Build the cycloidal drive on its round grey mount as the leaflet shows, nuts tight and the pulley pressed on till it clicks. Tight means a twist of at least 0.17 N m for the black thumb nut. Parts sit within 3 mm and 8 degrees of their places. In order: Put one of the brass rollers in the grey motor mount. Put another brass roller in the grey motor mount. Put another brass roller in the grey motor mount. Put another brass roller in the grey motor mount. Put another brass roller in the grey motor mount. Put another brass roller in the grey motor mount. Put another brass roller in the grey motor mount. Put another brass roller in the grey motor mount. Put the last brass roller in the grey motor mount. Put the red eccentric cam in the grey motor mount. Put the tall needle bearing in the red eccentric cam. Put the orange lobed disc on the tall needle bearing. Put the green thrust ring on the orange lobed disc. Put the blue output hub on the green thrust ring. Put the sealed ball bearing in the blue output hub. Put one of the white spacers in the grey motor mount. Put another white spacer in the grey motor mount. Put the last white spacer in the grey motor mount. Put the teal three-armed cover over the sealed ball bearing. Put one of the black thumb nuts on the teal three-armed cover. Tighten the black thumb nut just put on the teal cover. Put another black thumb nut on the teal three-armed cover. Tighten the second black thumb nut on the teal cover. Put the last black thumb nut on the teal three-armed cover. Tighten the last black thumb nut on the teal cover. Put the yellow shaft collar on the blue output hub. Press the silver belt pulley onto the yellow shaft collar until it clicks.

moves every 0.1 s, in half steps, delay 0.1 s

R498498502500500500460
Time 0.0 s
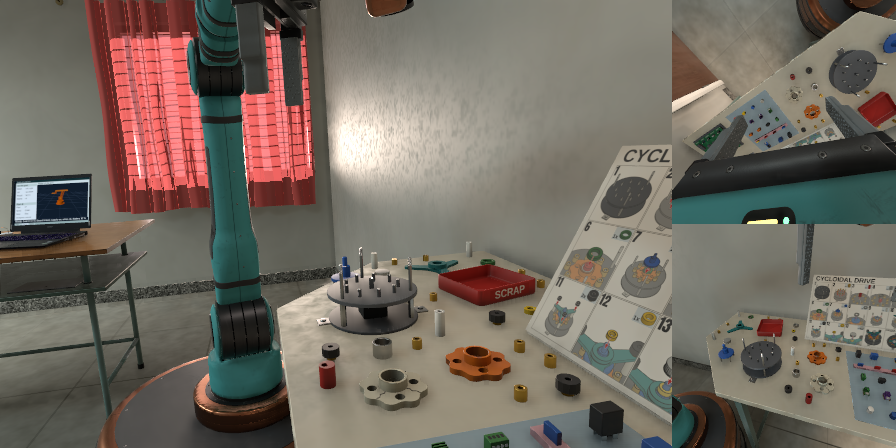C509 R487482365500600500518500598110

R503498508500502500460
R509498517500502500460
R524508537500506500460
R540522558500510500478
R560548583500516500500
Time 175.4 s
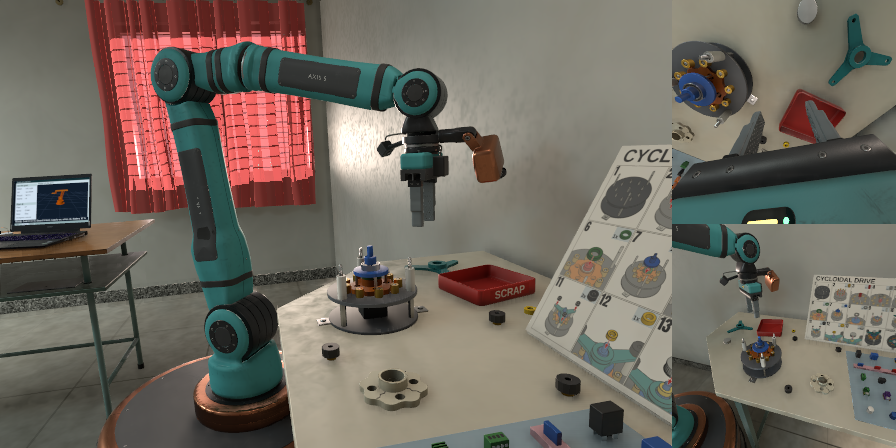C509 R543535456499600499550501587058

R558610657502510498500
R554612643502508500500
R545602622502506500500
R533578592
R520552562502504498500
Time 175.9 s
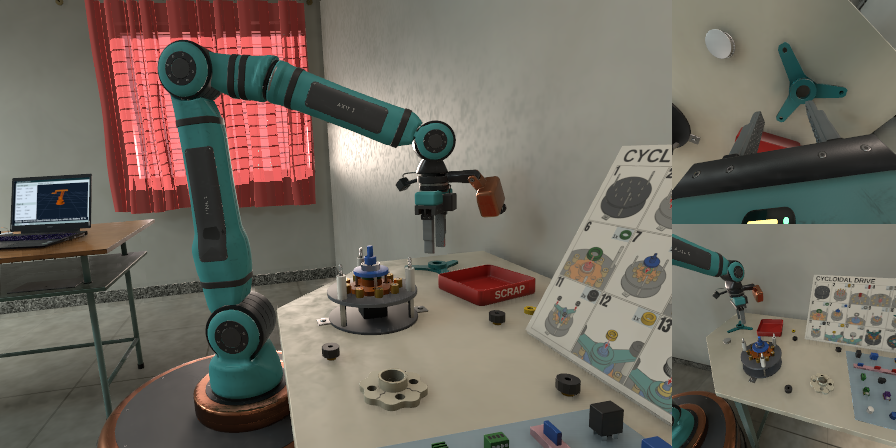C509 R553556484499600499555501584058

R509528533
R504512513
hold
hold
hold
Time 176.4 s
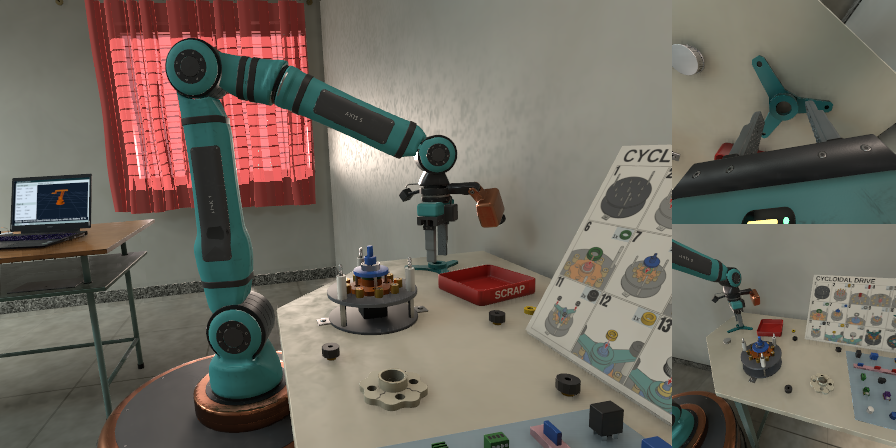C509 R555560488500600500556500583058

hold
hold
hold
R498498498
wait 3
R498508500
R498516500
R498524500
R498524500
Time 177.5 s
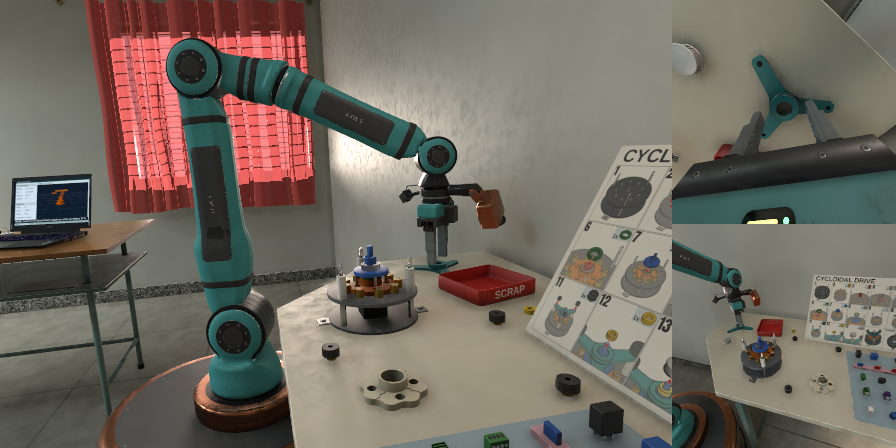C509 R555562488500600500556500583058

R498516500
R498508500
hold
R498498500500500500460
R498498500500500500460
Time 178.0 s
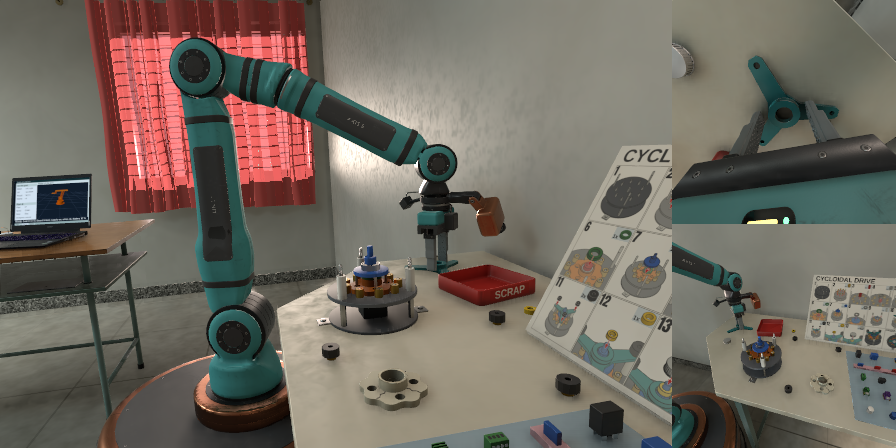C509 R555565488500600500556500583058

R498498500500500500460
R500498500502500500490
R500498500500500500490
R500498500500500500490
R498498500
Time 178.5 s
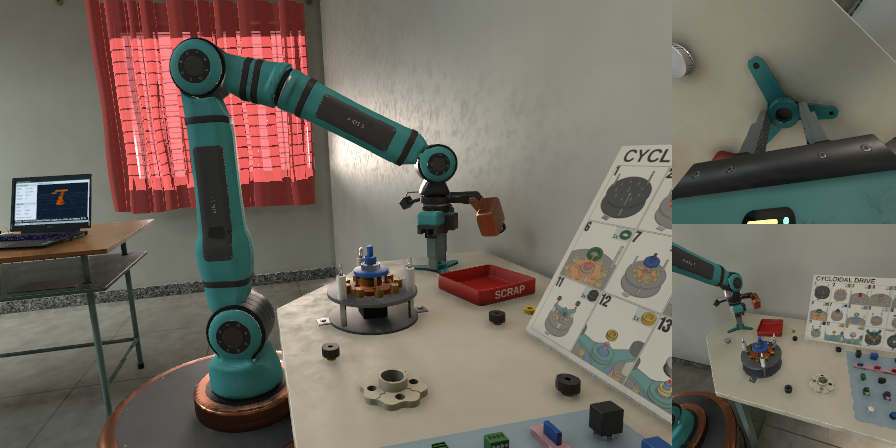C509 R555565488500600500556500583041

hold
hold
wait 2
R498486498
R495468495500498500500
R487438480500492500500
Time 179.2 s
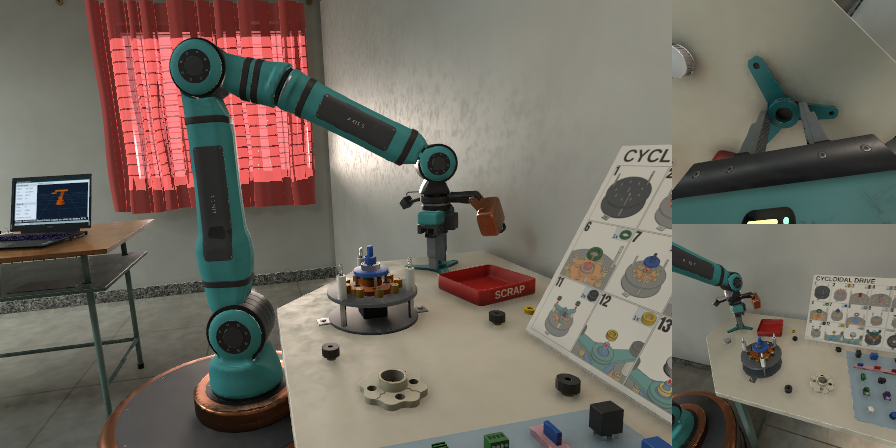C509 R555563488500600500556500583041

R473410462500484500500
R454388433500472500500
R436376407500462500500
R422380385500450500500
R412390371498440500500
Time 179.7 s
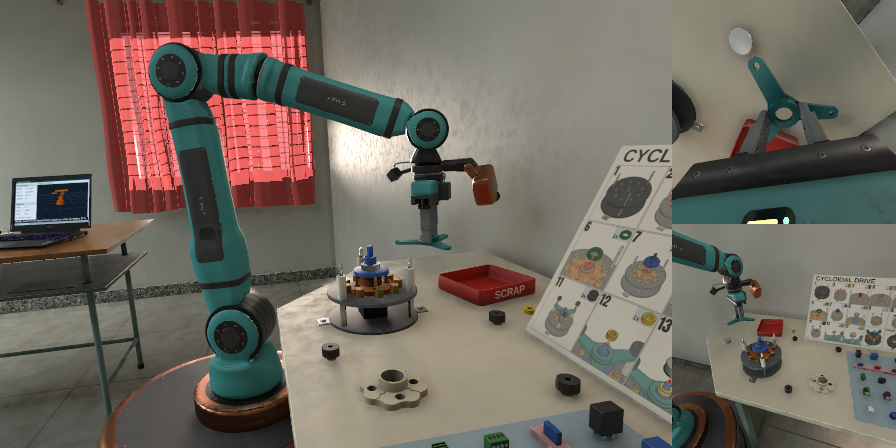C509 R546542474501600501537499593041

R408418363498432500500
R406446359498428502500
R406474359498428502500
R406490359496430503500
R409496367496436501500
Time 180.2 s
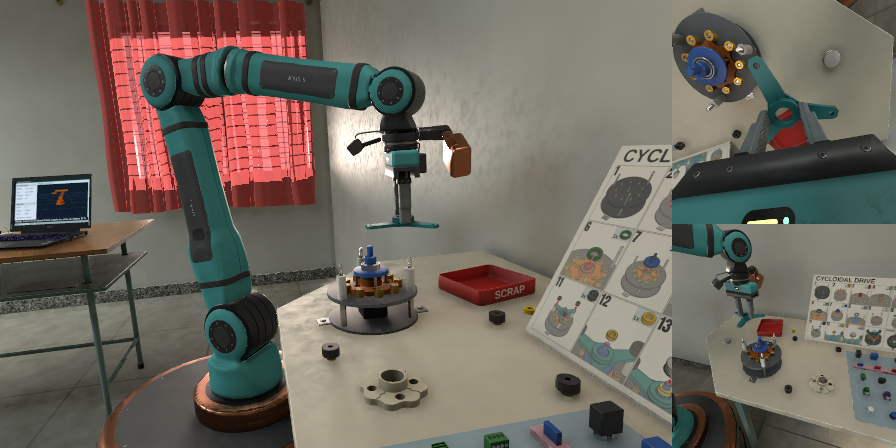C509 R527530445501600501488499599041

R415500376496444503500
R430500398498456502500
R446502420498468502500
R465506449498480502500
R481512473
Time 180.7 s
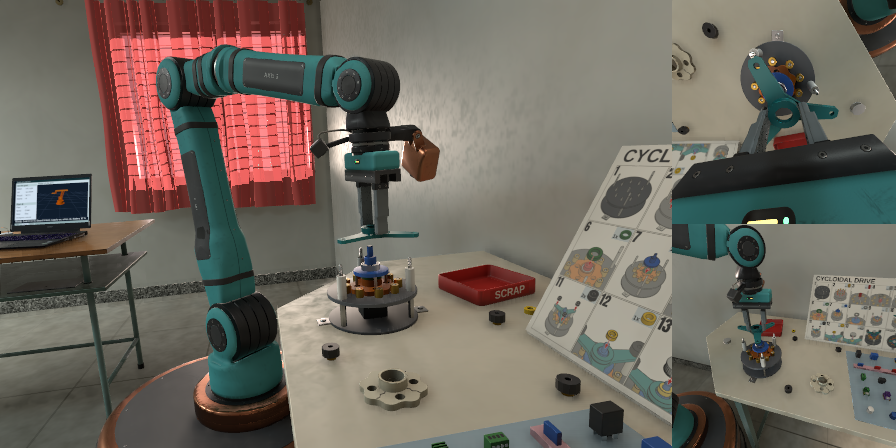C509 R513530425501600501458500591041

hold
R498506498500498500500
hold
hold
R498498500
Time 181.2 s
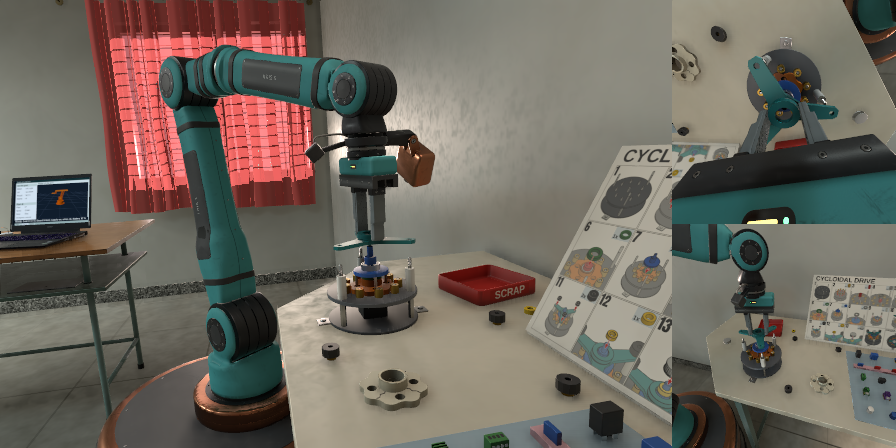C509 R513532423500600500456500590041

hold
R498500500
R498506500
R498510502
R498512502
R496512503
R496512501
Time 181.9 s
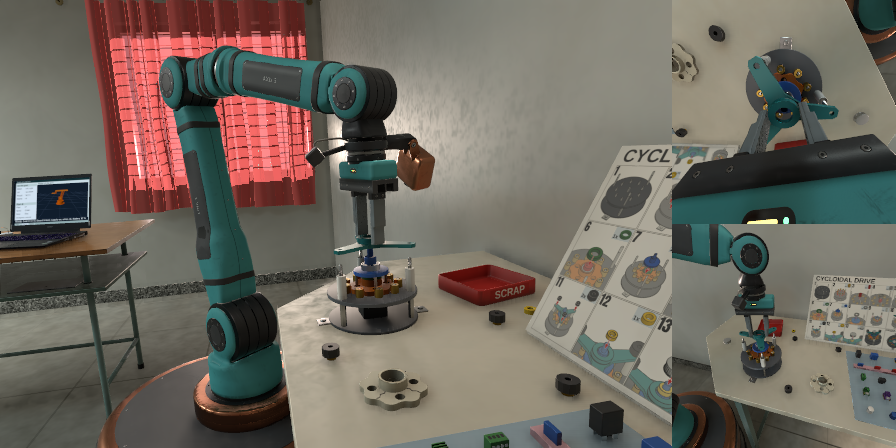C509 R512534423500600500456500590041

R498512500
R500512500
R500512500
R498512500
R498512502
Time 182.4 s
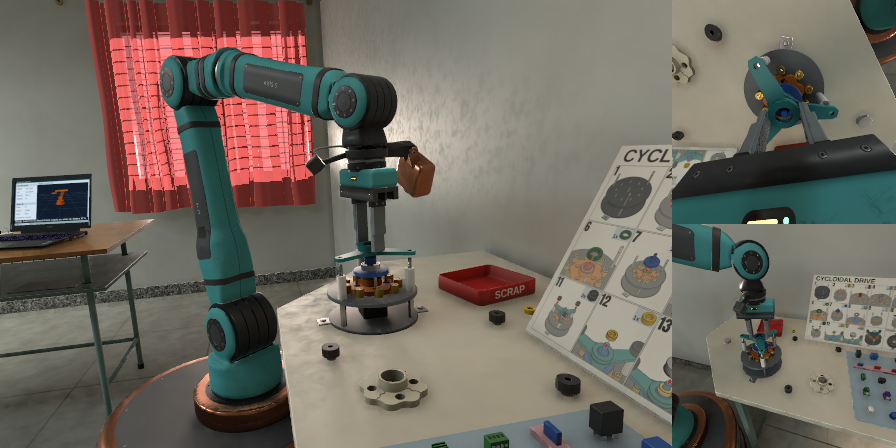C509 R513537423500600500456500590041

R498514502
R498514502
R498512500
R498510500
R498510500
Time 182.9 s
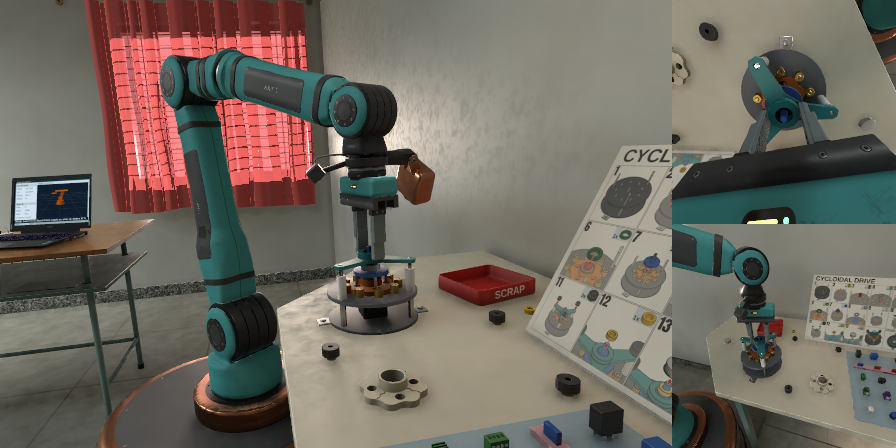C509 R512540423500600500456500590041

R498508500
R496506499
R496504499
R498504500
R500506502
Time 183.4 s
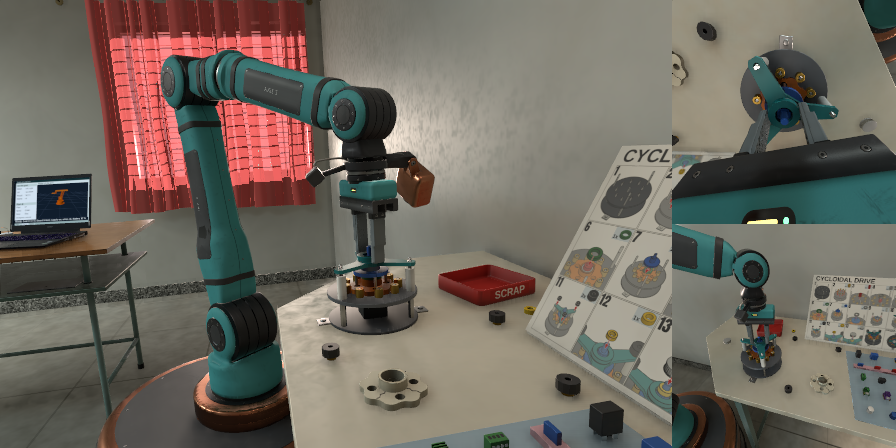C509 R512541423500600501456499590041

R503506504
hold
R500508500
R496508501
R496502501
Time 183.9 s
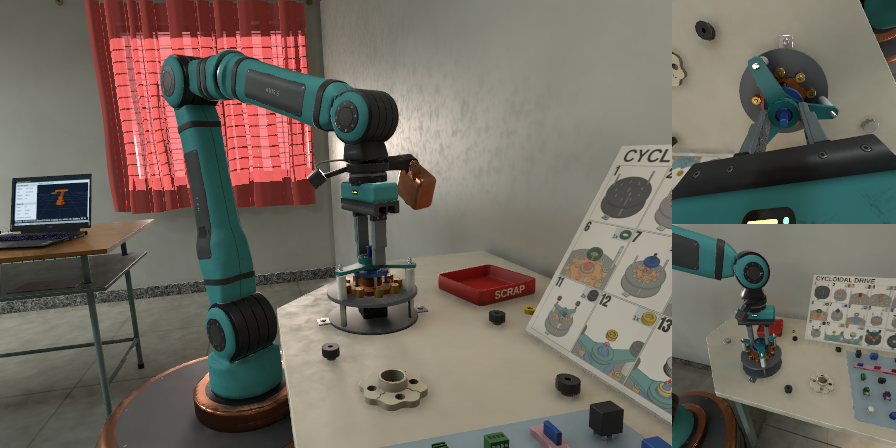C509 R513543423500600500456500590041

hold
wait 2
R498498500500500500510
R498498500500500500505
hold
hold
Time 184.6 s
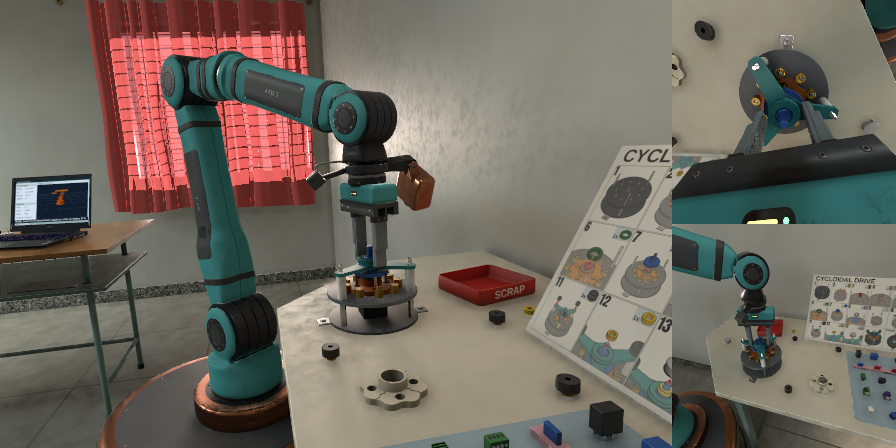C509 R512543423500600500456500590046

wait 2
R498486500
R498472498500498500500
R494454489500494500500
R488446474500486500497
R481458446500478500500
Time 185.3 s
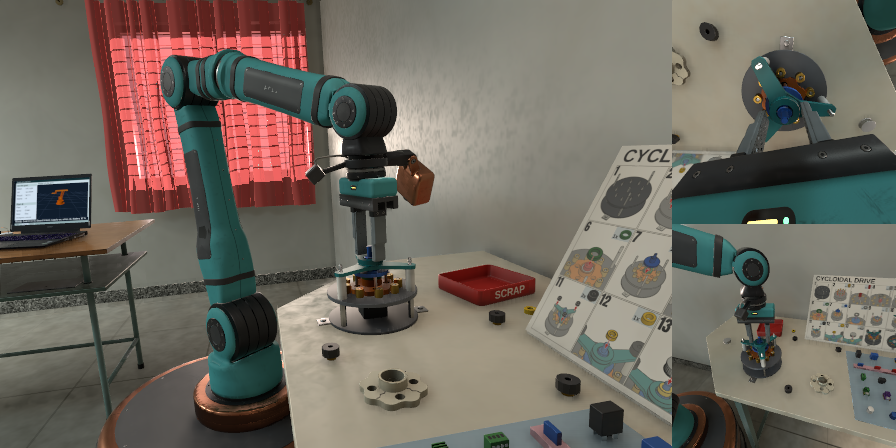C509 R512538422500600500454500589046

R474480419500474500500
R471512387500480500500
R464540368500492500500
R452570368498510500500
R438594384498526502500
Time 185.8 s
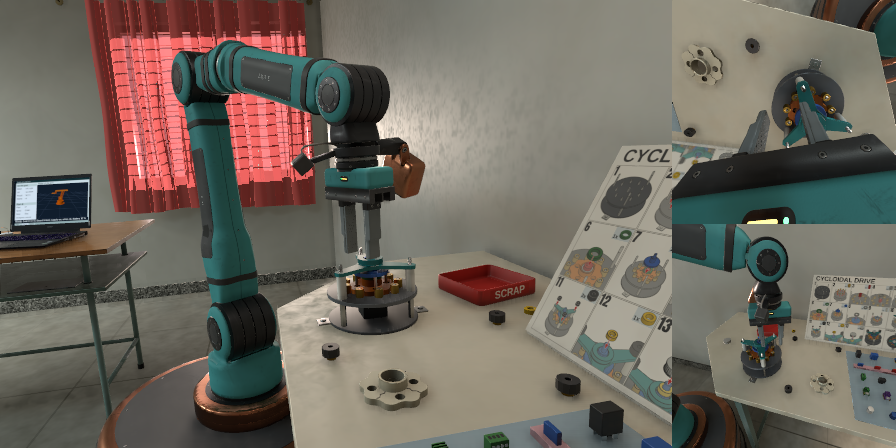C509 R507538402501600501443499582043

R434602418498534502500
R441596447498534502500
R459574474498524500500
R476550490
R489526498
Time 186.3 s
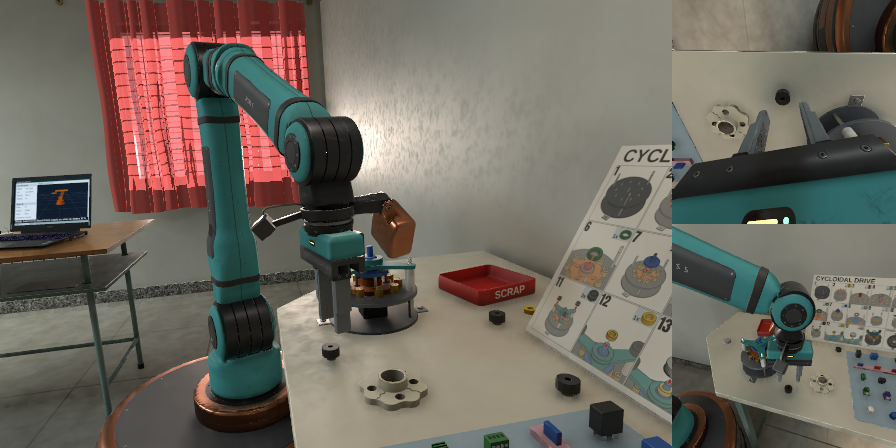C509 R496557388500600501461499592043

R496512501498502500500
hold
R498498502
hold
hold
hold
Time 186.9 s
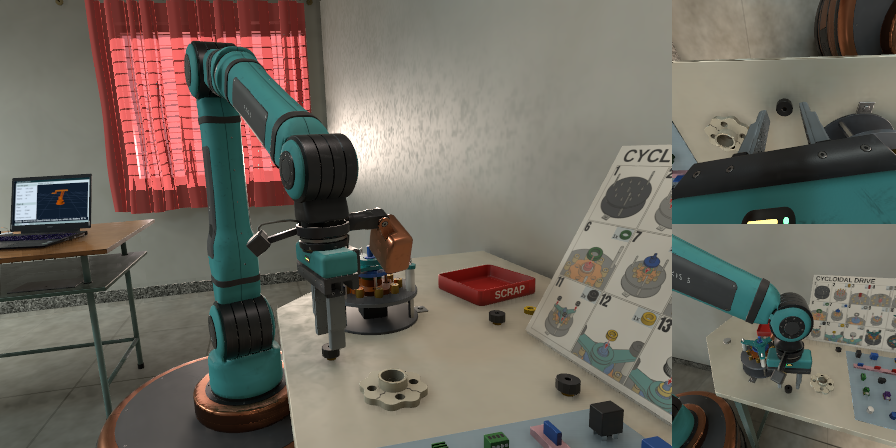C509 R495560387500600500462500592043

hold
hold
R501498504
hold
hold
R498496502
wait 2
R498508502
R498518502
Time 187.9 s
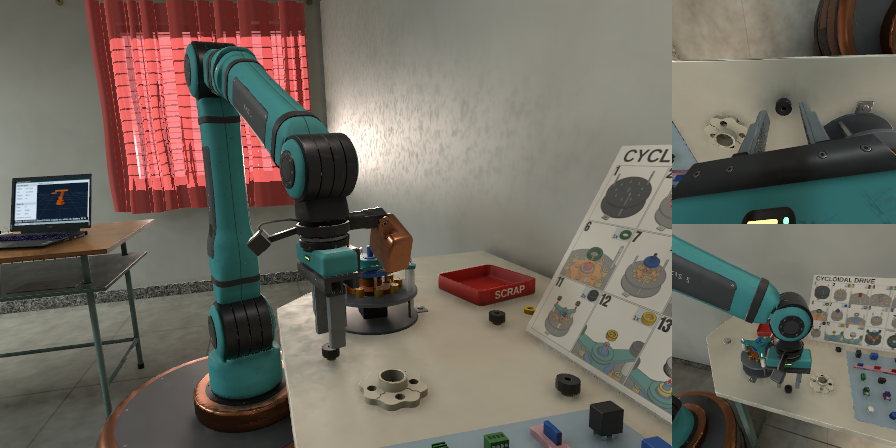C509 R495560388500600500462500592043

R498528502
R498528500
hold
R498508502
hold
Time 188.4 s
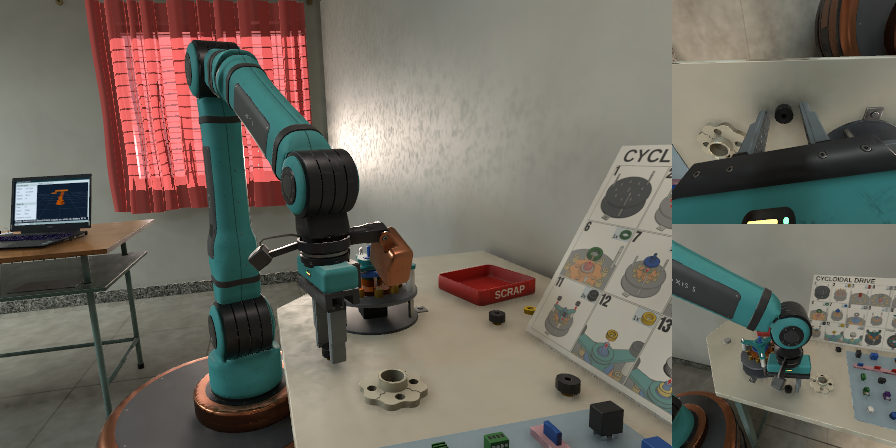C509 R495565388500600500462500592043

R500498502500500500460
R500498502500500500460
R498498502500500500460
R498498502500500500476
hold
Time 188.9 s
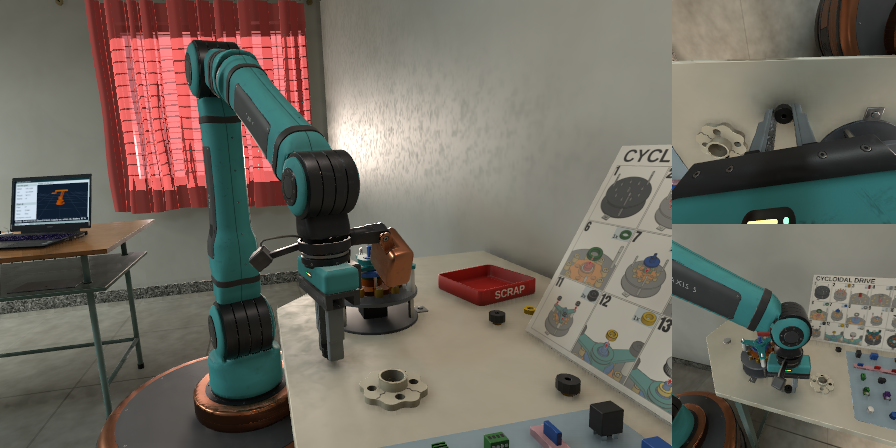C509 R495565388500600501462499592023

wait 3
R498484502
R499468504500498500500
R501438516500490500500
R505412530500478500500
R509388553500458500500
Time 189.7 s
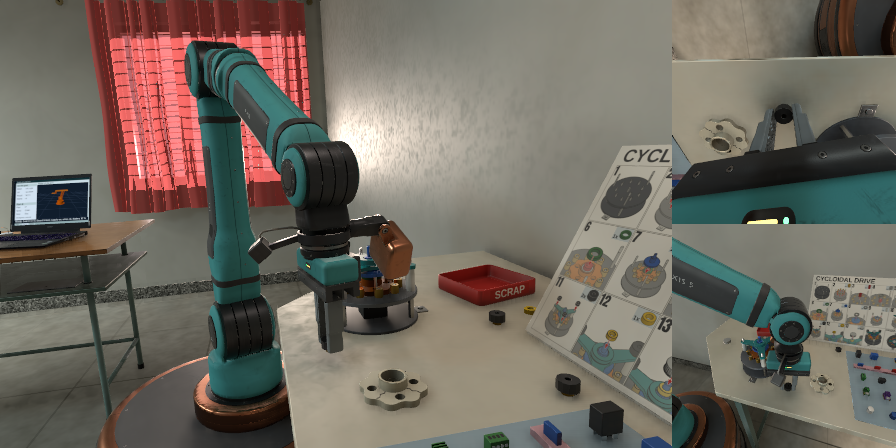C509 R495559389500600501459499591023

R514378575500442500500
R518390594500428500500
R519410600500422500500
R515444591502430500500
R512472573502444500500
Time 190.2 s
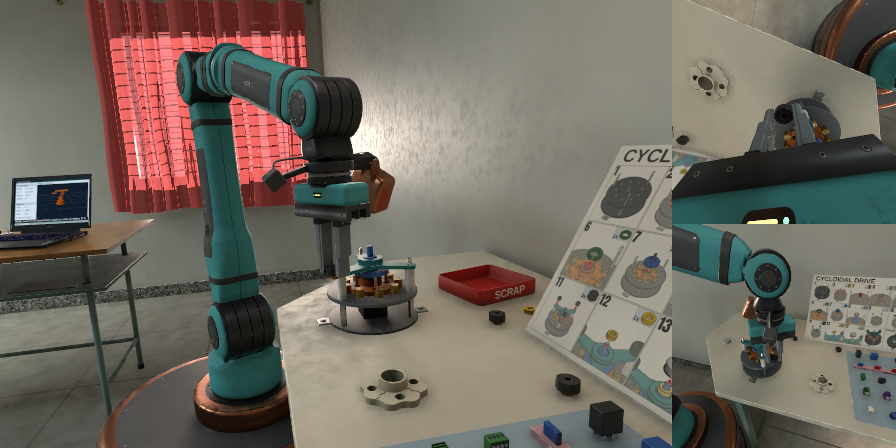C509 R499537405500600499423500564023

R507496545502464500500
R504510524
R502510510500492500500
hold
R498500502
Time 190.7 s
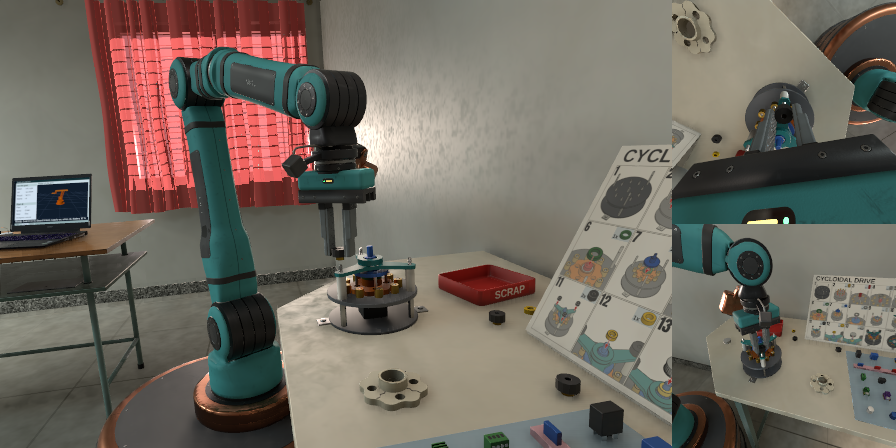C509 R500537413500600500411500546023

hold
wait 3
R498502500
R498506500
R498508500
R498508502
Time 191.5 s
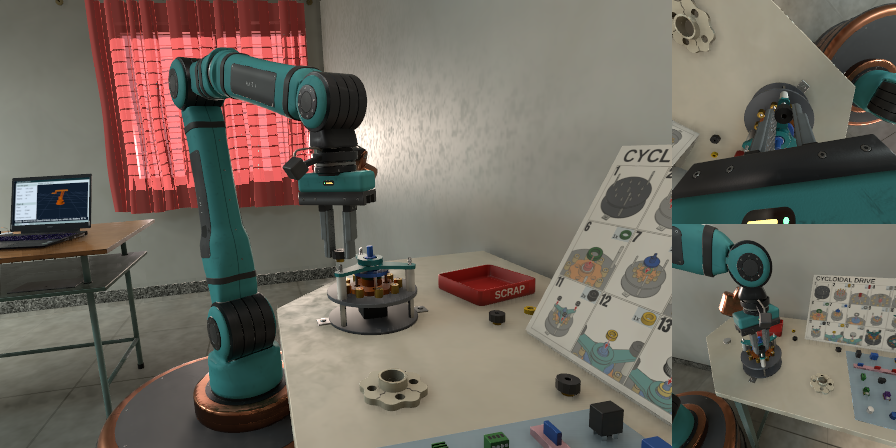C509 R500538413500600500411500546023

R498506502
R497504505
R500502502
R502502502
R500504502
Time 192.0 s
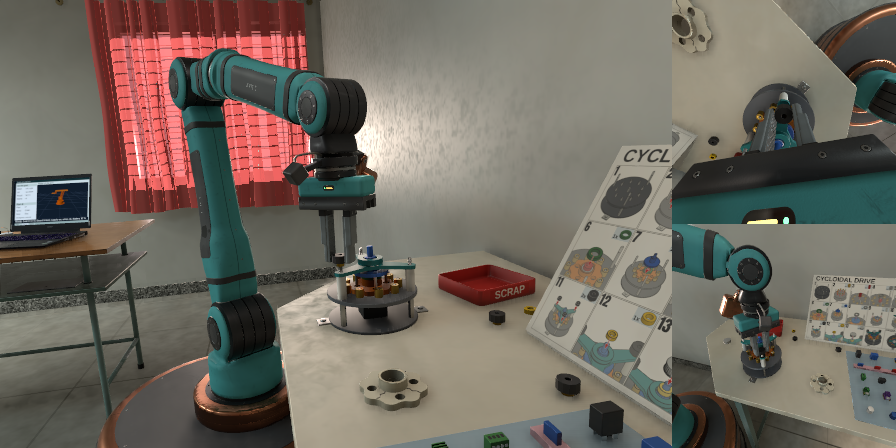C509 R500539413500600500411500546023

R498506500
R498506500
R498506500
R498504500
hold
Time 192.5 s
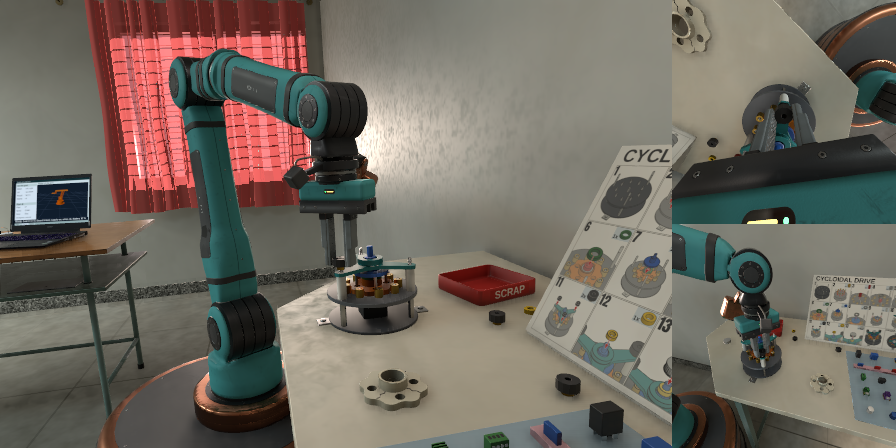C509 R500541413500600500411500546024

hold
R498500502500544498500
R500500502500590498500
R500500502500626498500
R500500500500636498500
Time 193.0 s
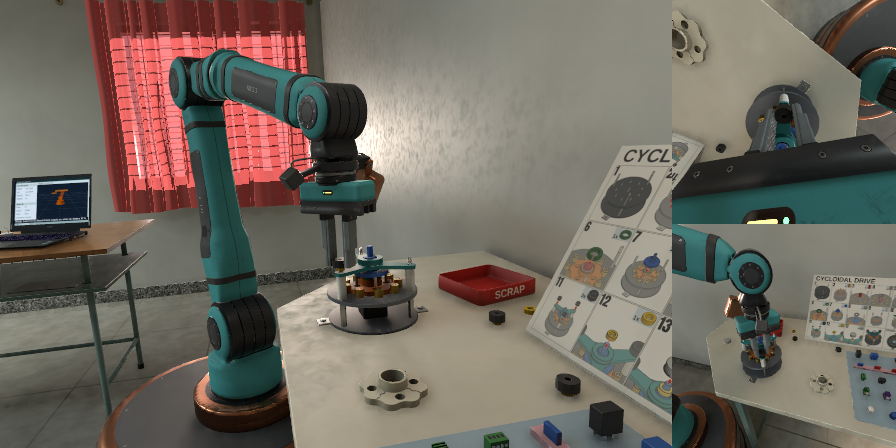C509 R500541413500600500428500570023

R498500500500638498500
R498500500500640498500
R498500500500640498500
R498500500498640500500
R498500502498640500500
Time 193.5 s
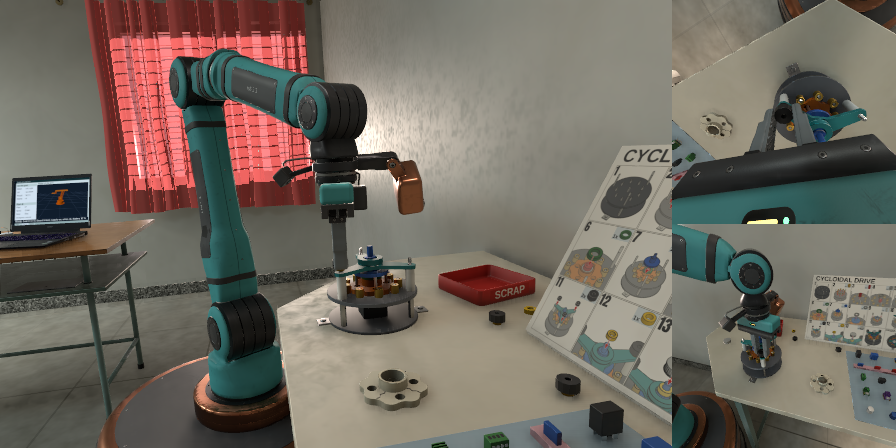C509 R500541413500600500520500598023

R498500502498640500500
R498500502498638500500
R498500502498638500500
R498500502498638500500
R498500502500640500500
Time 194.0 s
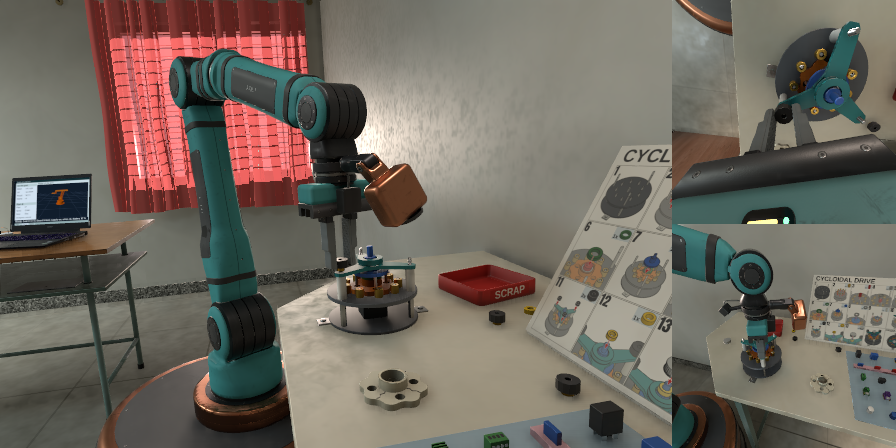C509 R500541413500600500594500535023

R498500502500640500500
R498500502500640500500
R498500502500638500500
R498500502500638500500
R498500502500638500500
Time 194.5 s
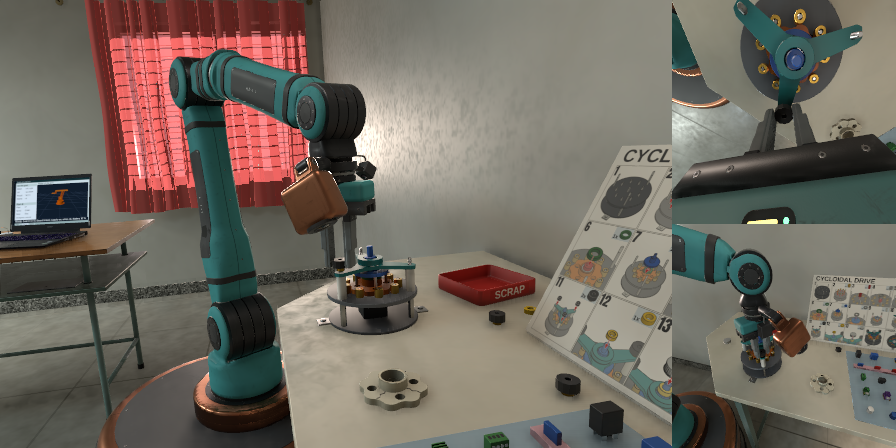C509 R500541413500600500580500440023

R498500502500640500500
R498500502500640500500
R498500502500640500500
R498500502502640500500
R498500502502632500500
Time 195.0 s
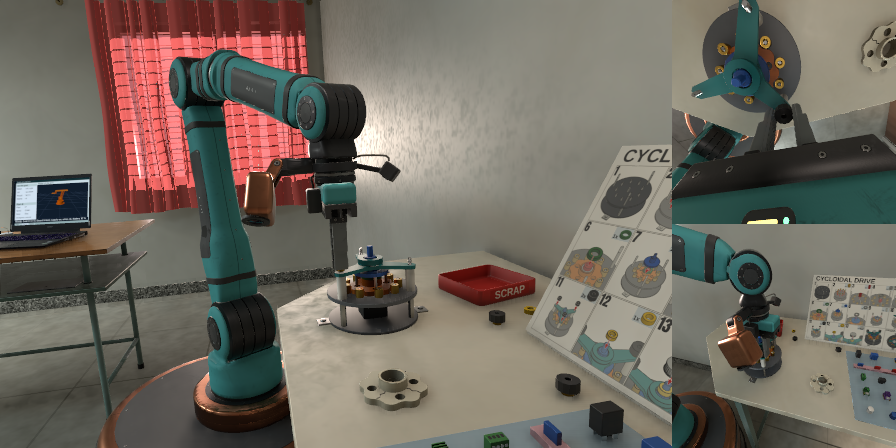C509 R500541413500600500491500400023

R498500502500594500500
R500500502500550500500
hold
hold
hold
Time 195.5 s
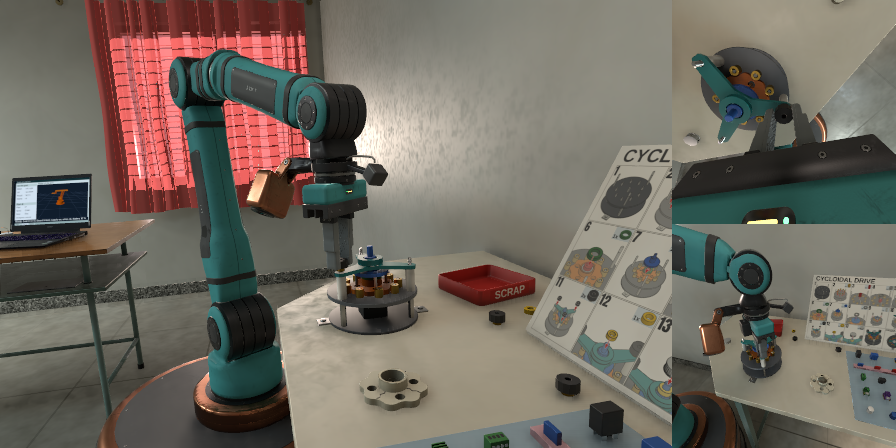C509 R500541413500600500443500418023

hold
R498498500
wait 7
R498498500500500500510
R498498500500500500508
hold
hold
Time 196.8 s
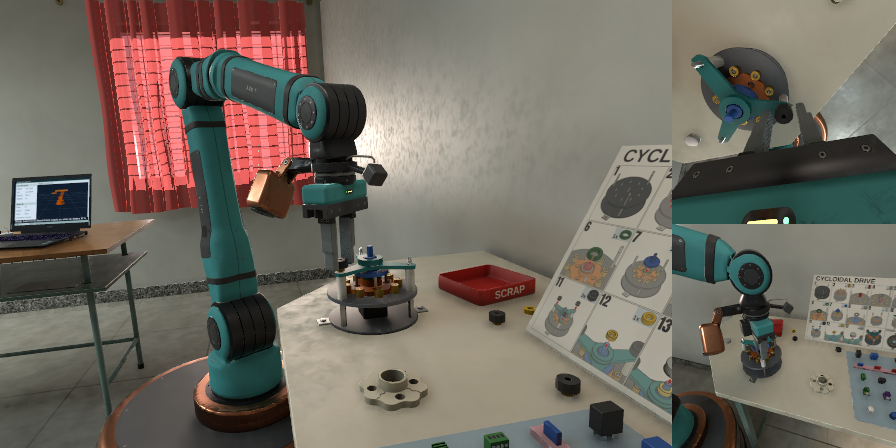C509 R500541413500600500443500418031

R498498502500490500500
R500498502500454500500
R500498502500412500500
R500498502500380500500
R498498502500368500500
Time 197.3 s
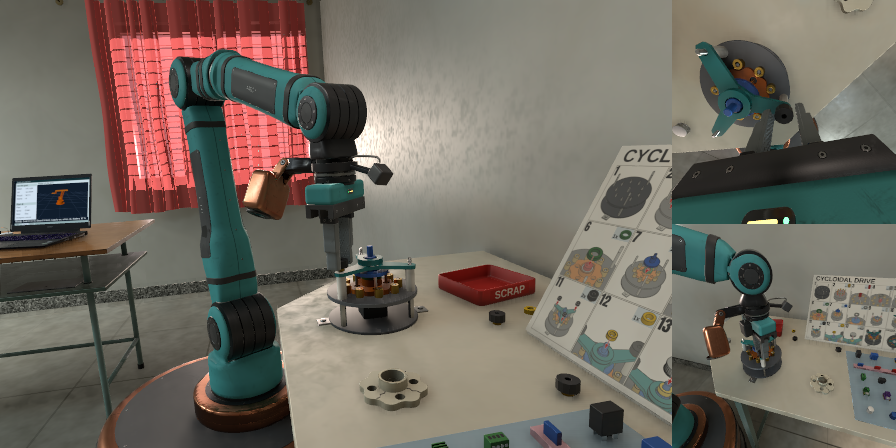C509 R500541413500600500470500405031

R498498500500364500500
R498498500500362500500
R498498500500362500500
R498498502500362500500
R498498502500362498500
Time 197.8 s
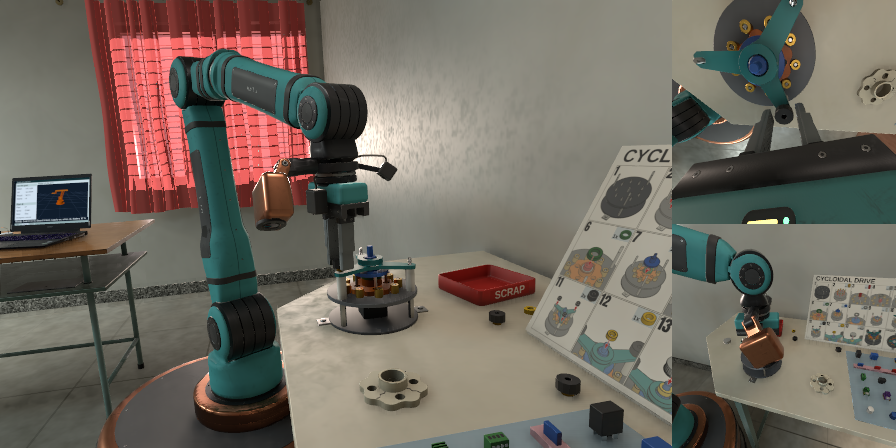C509 R500541413499600500564501423031

R498498500500362498500
R498498500500362498500
R498498500500362500500
R500498502500362500500
R500498502500362498500
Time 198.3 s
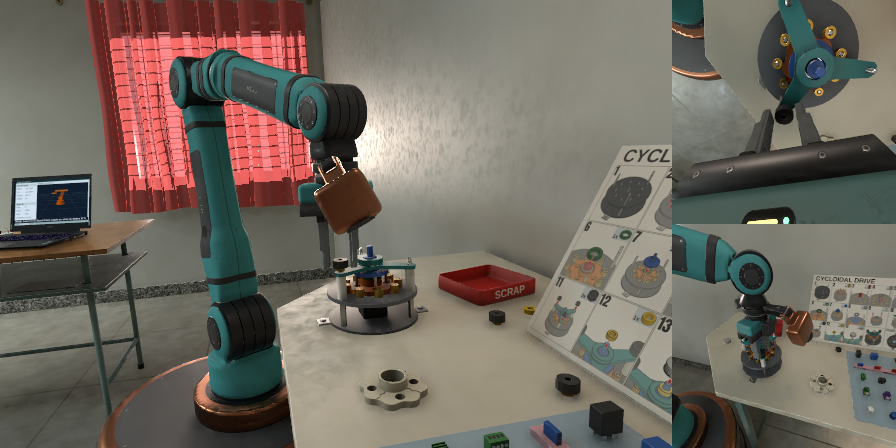C509 R500541413499600500599501513031

R498498500500364498500
R498498500500364498500
R498498500500364500500
R498498502500362500500
R498498502500362500500
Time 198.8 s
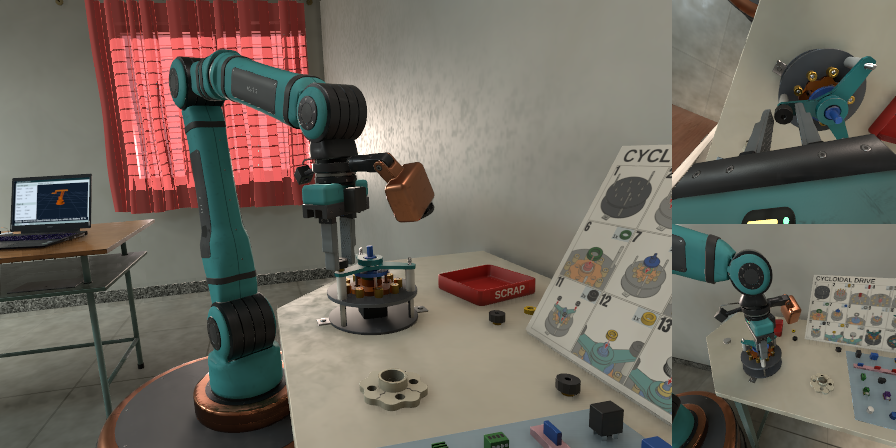C509 R500541413500600500542500591031

R498498500500362500500
R498498500500362500500
R498498500502362500500
R498498502502362500500
R498498500502362500500
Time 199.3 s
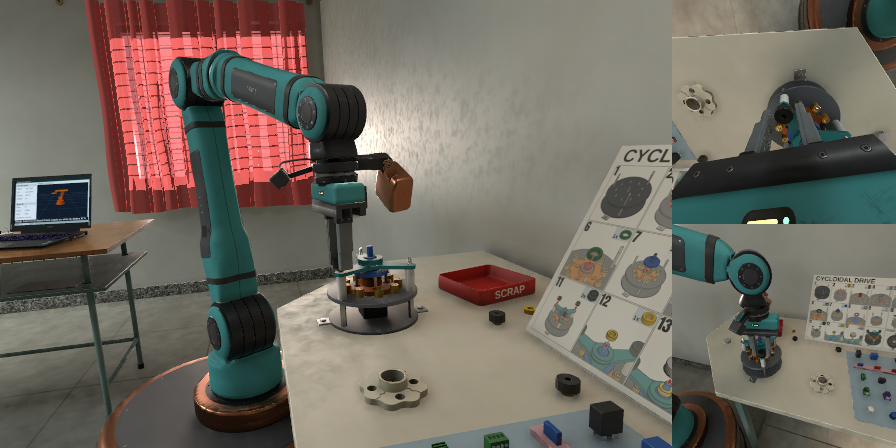C509 R500541413500600500446500584031

R498498500500362500500
R498498500500370500500
R498498502500408502500
R498498502500450502500
hold
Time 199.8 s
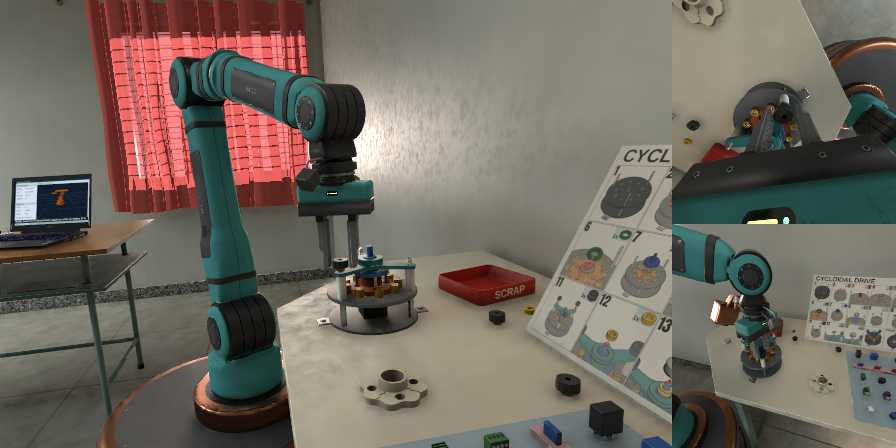C509 R500541413500600500401500512031

hold
hold
R500498500500502500468
hold
hold
